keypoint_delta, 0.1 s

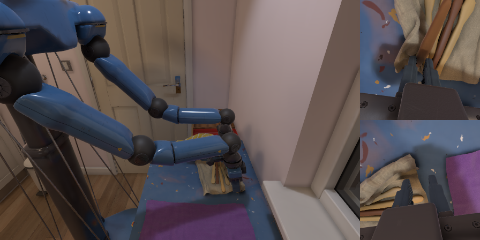R 202 632 555, 17 99 -1, -7 0 -100, 29. L 189 628 719, -1 99 -12, -100 0 5, 13. Base. Camera 1504, -2 48 87, 100 5 0

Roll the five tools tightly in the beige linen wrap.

R502486499488502500498500500 L500500500504500500495500500
